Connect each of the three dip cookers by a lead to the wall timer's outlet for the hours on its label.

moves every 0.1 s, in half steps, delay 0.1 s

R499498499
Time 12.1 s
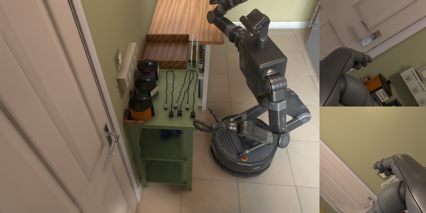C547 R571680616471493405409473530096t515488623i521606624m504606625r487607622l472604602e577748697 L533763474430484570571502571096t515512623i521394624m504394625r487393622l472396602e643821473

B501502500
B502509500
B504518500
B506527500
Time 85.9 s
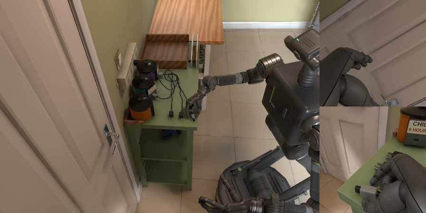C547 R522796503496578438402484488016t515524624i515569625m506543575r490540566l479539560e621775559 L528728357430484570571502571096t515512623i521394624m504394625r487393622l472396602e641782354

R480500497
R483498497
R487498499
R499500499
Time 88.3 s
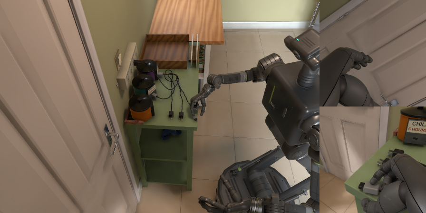C547 R530794504495578437402484488016t515524624i515568625m506543575r490540566l479539560e628773561 L528728357430484570571502571096t515512623i521394624m504394625r487393622l472396602e641782354

R503502500
R500500500t500502500i500498500
R497492500500500497500r500500499
R493484499500500494500t500509498i501491498m500500498r500500498l500500498
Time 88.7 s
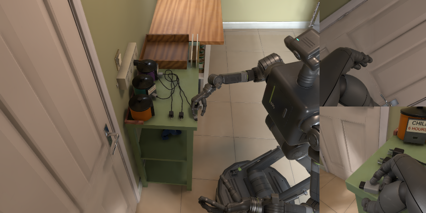C547 R530794504496578437402484488016t515525624i515569625m506543575r490540566l479539560e630773561 L528728357430484570571502571096t515512623i521394624m504394625r487393622l472396602e641782354

R486478497501500493500t501517496i502483495m500500497r500500497l500500497
R482480496501500493500t502521494i503480493m500500497r500500497
R484488496t500494502i499506502m500500502r500500502l500500502
R492496500500500497500m500500502r500500502l500500502
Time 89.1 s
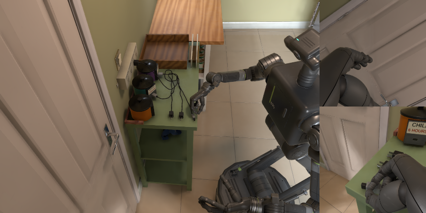C547 R528791504499578438401489488000t516541620i517553621m506543572r490540563l479539557e625772562 L528728357430484570571502571096t515512623i521394624m504394625r487393622l472396602e641782354

R497498500m500500502r500500502
Rl500500501
hold
R496502501497496497500t500498500i500502500
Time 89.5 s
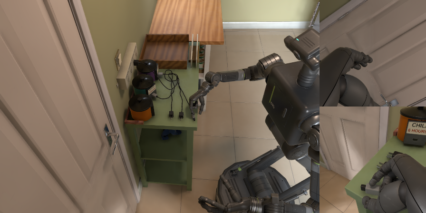C547 R528791504499578438401489488011t515528624i515565625m507543574r490540566l479539559e624772563 L528728357430484570571502571096t515512623i521394624m504394625r487393622l472396602e641782354

R492506506493492493500
R490510507491492492500
R493512504494494494500
R497510500
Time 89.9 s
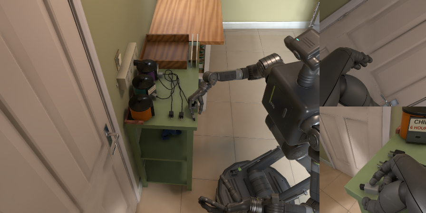C547 R527792505505576435402492484014t515526624i515567625m507543574r490540566l478539560e622771564 L528728357430484570571502571096t515512623i521394624m504394625r487393622l472396602e641782354

R499506499
R494502497
R489502497
R482502496
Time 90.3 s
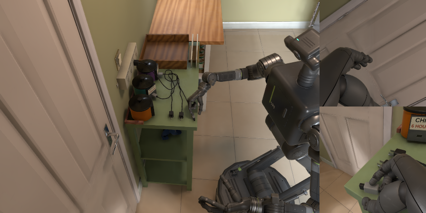C547 R526793504505575434402492483013t515526624i516566625m507543574r490540566l478539560e621772564 L528728357430484570571502571096t515512623i521394624m504394625r487393622l472396602e641782354

R480504497i499502501
R482504496
R484506496
R489504497i499500500
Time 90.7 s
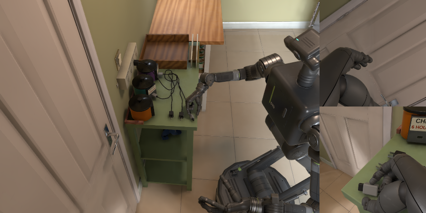C547 R523793504506575434402493483015t515526624i515568626m507543574r490540566l478539560e618772563 L528728357430484570571502571096t515512623i521394624m504394625r487393622l472396602e641782354

R493502499
hold
hold
Ri500499499
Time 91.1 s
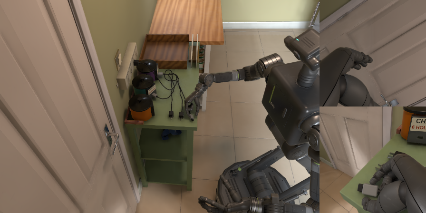C547 R522794503506575434402493483015t515526624i515569626m507543574r490540566l478539560e616772563 L528728357430484570571502571096t515512623i521394624m504394625r487393622l472396602e641782354

hold
R494502497
R490506496i500499500
R487510496
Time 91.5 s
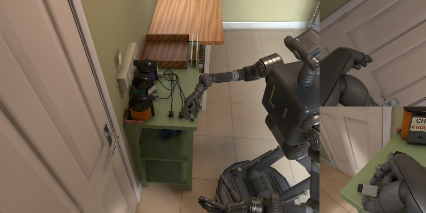C547 R522794503506575434402493483014t515526624i515568625m507543574r490540566l478539560e616773563 L528728357430484570571502571096t515512623i521394624m504394625r487393622l472396602e641782354

R489512497
R490512499
R492510500
R494508500
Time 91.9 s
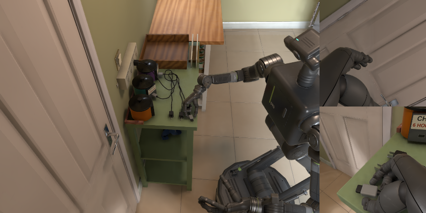C547 R520796503506575434402493483014t515526624i515567625m507543574r490540566l478539560e614773562 L528728357430484570571502571096t515512623i521394624m504394625r487393622l472396602e641782354

hold
R499502499
hold
Rt499504500i500496500
hold
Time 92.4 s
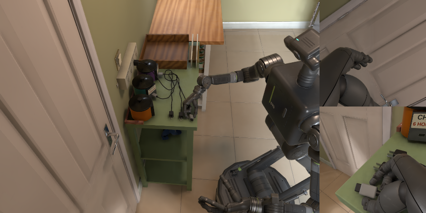C547 R519797503506575434402493483014t515526624i515567625m507543574r490540566l478539560e614774561 L528728357430484570571502571096t515512623i521394624m504394625r487393622l472396602e641782354

Rt500504500i501496500
Rt500503499i501497499
Rt500507498i501492498m500500498r500501498l500500498
Rt501512496i502488496m500500497r500500497l501500497
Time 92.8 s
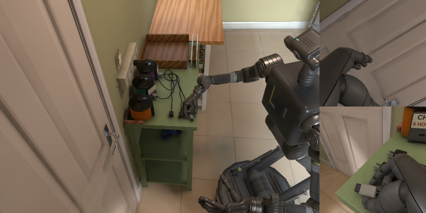C547 R519797503506575434402493483011t515528624i515566626m507543574r490540566l478539560e614774561 L528728357430484570571502571096t515512623i521394624m504394625r487393622l472396602e641782354

Rt501508498i501492498m500500497r500500497
Rt500503500i500496499m500500497r500500497l501501497
Rm500500497r500500497
Rm500500497r500500497l500500498
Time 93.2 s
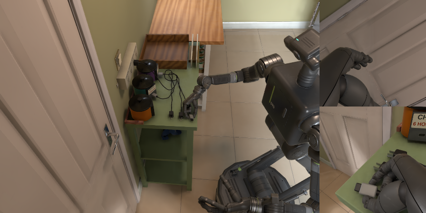C547 R519797503506575434402493483010t516529624i515565625m507543571r490540562l479539556e614774561 L528728357430484570571502571096t515512623i521394624m504394625r487393622l472396602e641782354

Rt500505499i501494499m500500497r500501498l500501498
hold
R499502501499500496500
R499506501497500494500m500501500
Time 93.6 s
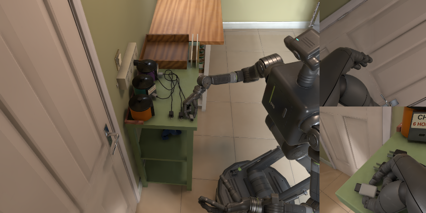C547 R519797503506575434402493483010t516529624i515565625m507543567r490541559l479541554e614774561 L528728357430484570571502571096t515512623i521394624m504394625r487393622l472396602e641782354

R499506501i501495499
R499506501
Rt498506499i500493498
Rt498507498i500492498m500500499r499501499
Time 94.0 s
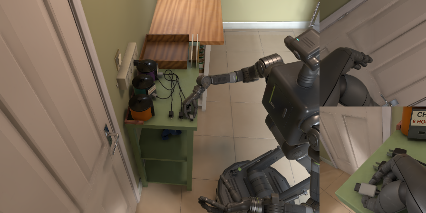C547 R519798503507574433402495483010t517529624i516565626m507544567r490541559l479541554e614774561 L528728357430484570571502571096t515512623i521394624m504394625r487393622l472396602e641782354

Rt498508498i501491498m500500498r499501498l500500499
Rt498509498i501490498m500500497l500501498
Rt499510498i502489497r500501498
R501494499500504500500t498512497i502488496m500501498
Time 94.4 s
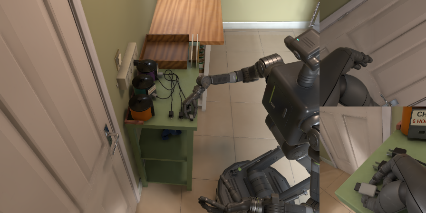C547 R519798503507574433402495483010t518530624i515564626m507544565r490542558l478541553e613774561 L528728357430484570571502571096t515512623i521394624m504394625r487393622l472396602e641782354

R504480499499510499500i502487496r500501499l500500499
R506460500497520497500t499511497i502488497r500501499
R503444503496530496500t500507498i501492498
R496444507496538493500t500506499i501493498m500499501r500500501l501500501
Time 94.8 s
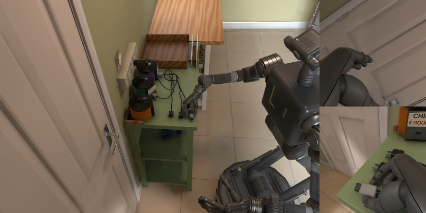C547 R520794503504574432401496489009t516530624i515564626m507545563r490543556l478542551e616773562 L527728357430484570571502571096t515512623i521394624m504394625r487393622l472396602e641782354

R483456512494542492500m500499502
R472472517494542492500t501506499r500499502l501499502
R465486519494542492500m500500502
R459494522496544493500
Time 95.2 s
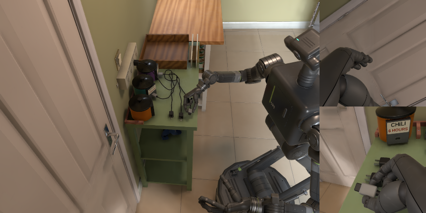C547 R517786505490571431401501516010t516529625i515564626m507544564r490543558l479541552e617776559 L528728357430484570571502571096t515512623i521394624m504394625r487393622l472396602e641782354

R456500522496544493500
R454502522496542493500
R454504522496542493500
R454504522494542492500
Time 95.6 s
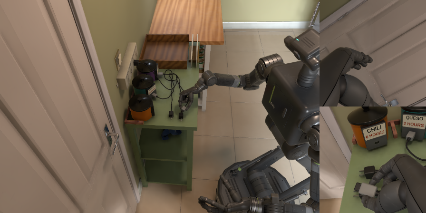C547 R509785510473570434410506543010t517529625i515564625m507544566r490542558l479541553e614781551 L528728357430484570571502571096t515512623i521394624m504394625r487393622l472396602e641782354

R455504520494542492500
R455502520496542493500
R455502520496542493500
R454504522496542493500
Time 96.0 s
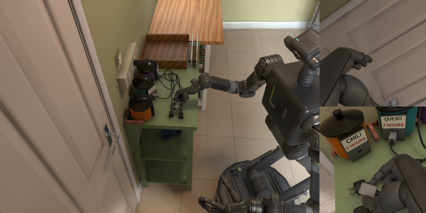C547 R499786514459569441425512566010t517529625i515564625m507544566r490542558l479541553e606786541 L528728357430484570571502571096t515512623i521394624m504394625r487393622l472396602e641782354

R452504521496544493500t501507498
R449508518496544493500i501494498
R446510512496542493500t501508498i501493498
R441516507494542492500t500506499
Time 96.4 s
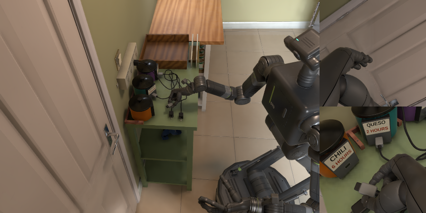C547 R490787518447570452448518583009t517530624i515564625m507544566r490542558l479541553e597789531 L527728357430484570571502571096t515512623i521394624m504394625r487393622l472396602e641782354

R438520501496540493500t500507498
R443520495496534493500t500508498i501491498
R457516495499524496500t500510498i501490498m500500499r500500499l500501499e457486472
R476508496499514499500t499510497i502488497m500500498r500501498e474490495
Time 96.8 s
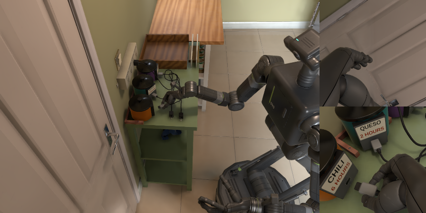C547 R478791519439571464472523593009t517530624i515565625m507544566r490542558l479541553e585787519 L527728357430484570571502571096t515512623i521394624m504394625r487393622l472396602e641782354

R489504500t498506498i501492498l500501499
Rt498505499m499500500
Rr500499501l500499501
Rm500500502
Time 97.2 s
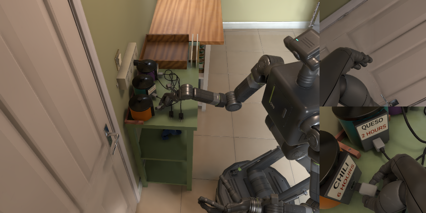C547 R475792519438571468478524595009t516530624i515564626m507544564r490543557l478542552e581786518 L527728357430484570571502571096t515512623i521394624m504394625r487393622l472396602e641783354

hold
hold
R503498503
hold
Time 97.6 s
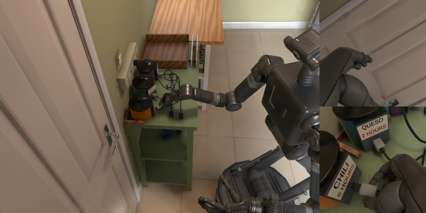C547 R475792519438571468478524595010t515530625i515564626m507544566r490542558l478541553e581786518 L527728357430484570571502571096t515512623i521394624m504394625r487393622l472396602e641783354

hold
hold
R496498501497504494500
R493498502496508490500
R492498500496508490500e473486496
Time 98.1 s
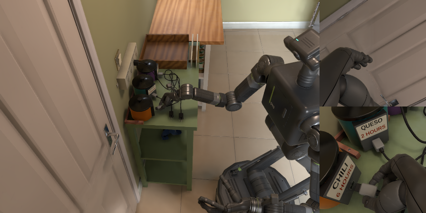C547 R475792519438572468479524595010t515530625i515564626m507544566r490542558l478541553e581786518 L527728357430484570571502571096t515512623i521394624m504394625r487393622l472396602e641783354

R493500499497508492500
R492498500e485490507
R492498500
R492498500
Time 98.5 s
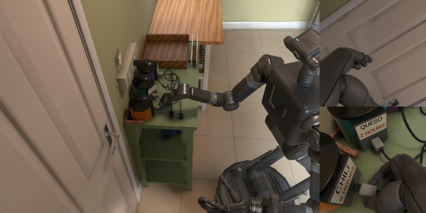C547 R473792519441574469485527595010t515530625i515564626m507544566r490542558l478541553e577784518 L527728357430484570571502571096t515512623i521394624m504394625r487393622l472396602e641782354

R492500500
hold
hold
hold
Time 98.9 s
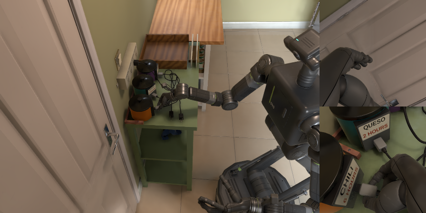C547 R472792519441575469485527595010t515529625i515564626m507544566r490542558l478541553e576783518 L527728357430484570571502571096t515512623i521394624m504394625r487393622l472396602e641782354

R497498500497504494500t501510497i502489497
R494498500494508489500t501511497i502488497m500500499r500501499l501501499
R493498499493508487500m500500498
R489498497493508487500t502512497i502487497r500501498l500501498
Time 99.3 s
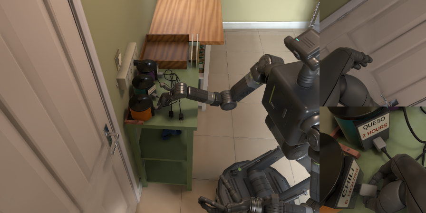C547 R471792519443576469489530595009t514530624i515564626m507544565r490542558l478541552e573782517 L527728357430484570571502571096t515512623i521394624m504394625r487393622l472396602e641782354

R483498497t502515496i502485495m500501498
R479498496t503517495i503483494
R476498496t504519494i503480493
R472498495500500500500t505521493i504479492
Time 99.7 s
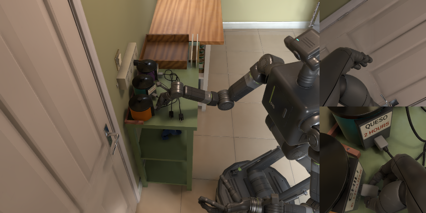C547 R469792518446578469493533594009t512531624i515563626m507545563r490543556l478542551e569779515 L528728357430484570571502571096t515512623i521394624m504394625r487393622l472396602e641782354

R474498495t505523492i504477491e482486502
R474500495t507522492e483486509
R477500495i504476491e486488509
R480500495
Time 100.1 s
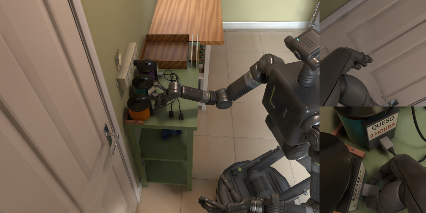C547 R466792518446578469494533594008t511532624i515564626m507545563r490543556l478542551e566777515 L528728357430484570571502571096t515512623i521394624m504394625r487393622l472396602e641782354

hold
hold
hold
hold
R496500499
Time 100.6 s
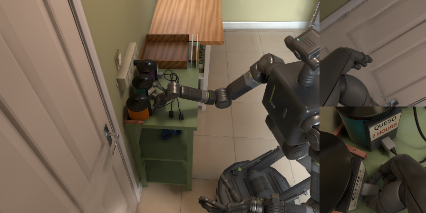C547 R465792518446579470494533594007t512532623i517564626m507545563r490543556l478542551e565776516 L528728357430484570571502571096t515512623i521394624m504394625r487393622l472396602e641782354

R501500501
R503500503t506521493
R503500503
hold
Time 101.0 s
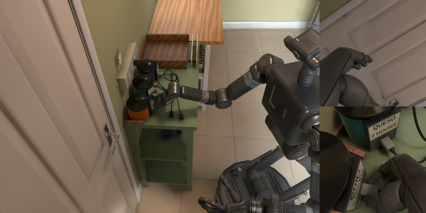C547 R466792518446578469494533594008t514532624i518563626m507545563r490543556l478542551e566777516 L527728357430484570571502571096t515512623i521394624m504394625r487393622l472396602e641782354

hold
R499498499t503514496i500484495
Rt501505499i500495499
R497498500t500499500i500501500
Ri501501500
Rt501499500i501501500
R500500500t501498500i501502500
Rt501494500i500505500m500499502r500499501l500499501
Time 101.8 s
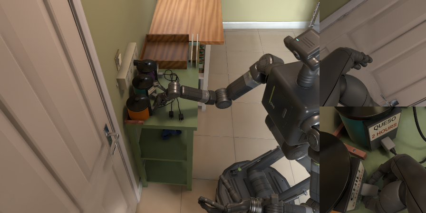C547 R465792518446578469493533594011t513529624i518566626m507545563r490543556l478542551e566777516 L527728357430484570571502571096t515512623i521394624m504394625r487393622l472396602e641782354

Rt501492500i498506499m500499505r500500503
Rt501495500m500500506r500499504l501498505
Ri498502499m499500506r500498507l501499503
Ri498501500m499500506l501499506
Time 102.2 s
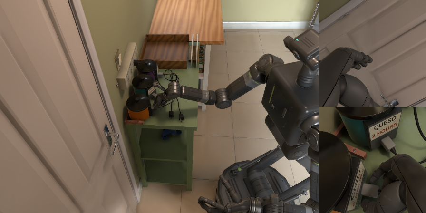C547 R465792518446578469493533594021t515522624i517571625m507544567r490542559l478540553e566777516 L527728357430484570571502571096t515512623i521394624m504394625r487393622l472396602e641782354

R506492503500496500500t500498500i498502500m500499505r500499505
R513480504500490503500i499502500m500500502l500499504
R524468507502480507500m500500501
R537460508500472511500m500500501
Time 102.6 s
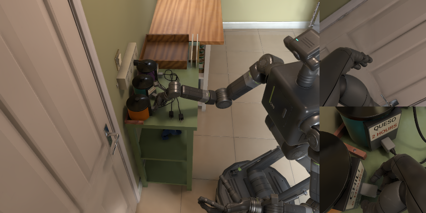C547 R466791518447578467491533594023t515521624i515574625m506544573r490540565l479539559e567777517 L527728357430484570571502571096t515512623i521394624m504394625r487393622l472396602e641782354

R544460506500464511500t500498500i500501500
R541466504502460513500
R538476501502460513500
R534484499500460514500
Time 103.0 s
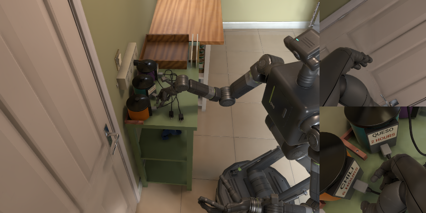C547 R474784519449574457468531590025t515519624i515575625m506544574r490540566l478539560e574781524 L527728357430484570571502571096t515512623i521394624m504394625r487393622l472396602e641782354

R533490498499460513500
R531492497500460514500e546506547
R531494497500460514500
R531494497500460514500
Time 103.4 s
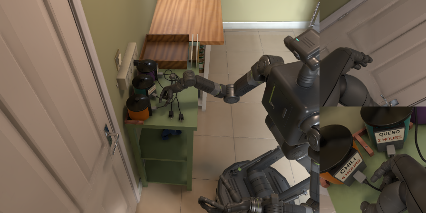C547 R480781518456570444443526578026t515519624i515575625m506544574r490540566l478539560e583783532 L527728357430484570571502571096t515512623i521394624m504394625r487393622l472396602e641782354

R530496498500460511500
R528498497502460513500
R527498495502460513500
R524498495500460514500
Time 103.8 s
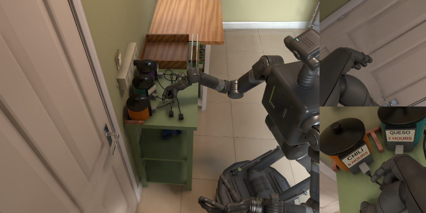C547 R486780517466567434423520560026t515519624i515575625m506544574r490540566l478539560e590783540 L527728357430484570571502571096t515512623i521394624m504394625r487393622l472396602e641782354

R523500497499460513500
R520504497499460513500
R516508498502460513500
R510510496500458514500
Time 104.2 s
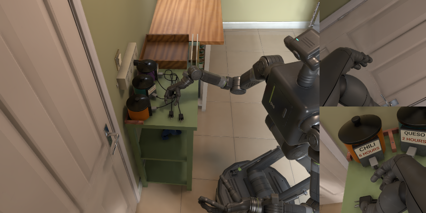C547 R492780516479565427408512538026t515519624i515575625m506544574r490540566l478539560e595781547 L527728357430484570571502571096t515512623i521394624m504394625r487393622l472396602e641782354

R503516497502460513500
R493524499500462511500
R486526500502468510500
R482522502500476508500
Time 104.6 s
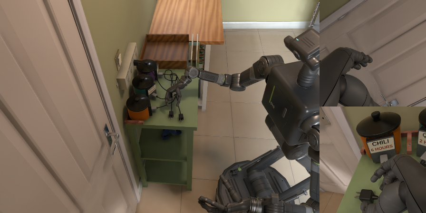C547 R493784515493564424401504512026t515519624i515575625m506544574r490540566l478539560e594778550 L527728357430484570571502571096t515512623i521394624m504394625r487393622l472396602e641782354

R486516500500486506500
hold
R499502499
hold
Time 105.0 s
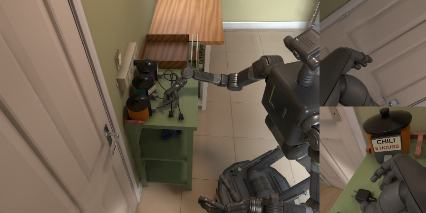C547 R491787515500564423400500500026t515519624i515575625m506544574r490540566l478539560e590777550 L527728357430484570571502571096t515512623i521394624m504394625r487393622l472396602e641782354

hold
R500508492500502500500
R501518482500506500500
R502532475500506500500
R502534477500506500500
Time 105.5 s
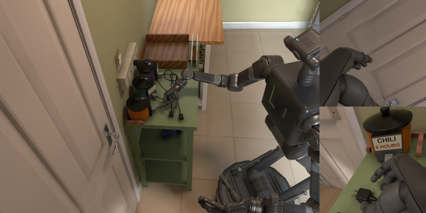C547 R491789514499564423400500502026t515519624i515575625m506544574r490540566l478539560e591778549 L527728357430484570571502571096t515512623i521394624m504394625r487393622l472396602e641782354

R503532483
R500524489
R499514496
hold
